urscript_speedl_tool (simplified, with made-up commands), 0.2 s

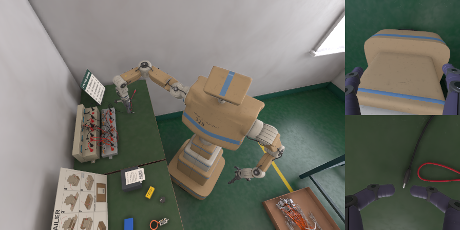R -332 1039 837, 5 100 0, -19 1 98, 22, tips 0 -19 130, 0 19 130. L 545 1388 420, -12 96 24, -51 15 -85, 126, tips 0 75 146, 0 -74 147. Base. Camera 1890, 2 80 61, 100 -2 0

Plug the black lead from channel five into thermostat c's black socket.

right: speedl(in_tool([-0.002, 0.007, 0.010, -0.03, -0.02, 0.00]), a=5)
right: rq_move(211)
right: set_thumb([0.000, 0.000, 0.000])
right: set_index([0.000, 0.000, 0.000])
left: speedl(in_tool([0.000, 0.000, 0.000, 0.00, 0.00, 0.00]), a=5)
left: rq_move(0)
left: set_thumb([0.000, 0.000, 0.000])
left: set_index([0.000, 0.000, 0.000])
set_base([0.000, 0.000, 0.00])
